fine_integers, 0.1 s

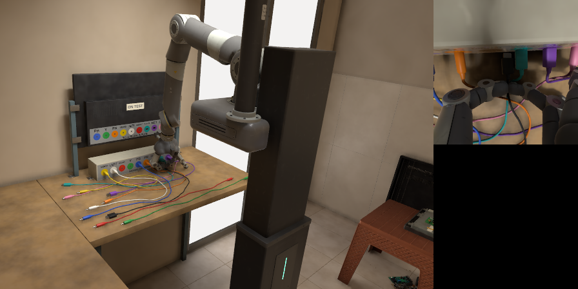R 620 -62 15, 25 -9 -96, -8 -99 7, 0, tips 0 -7 158, 30 115 165, 0 11 160, -30 109 170. Base. Camera -624 775 675, 69 -65 -33, -66 -74 8
62035,-6227,1518,30336,-1136,3940,0,0,-735,15811,3034,11453,16539,0,1144,15973,-3034,10877,16976,0,0,0

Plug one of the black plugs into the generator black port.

62024,-6056,1762,30322,-1086,3987,22,0,763,14701,3034,10662,17033,0,-1306,14284,-3034,10759,17066,2,0,3
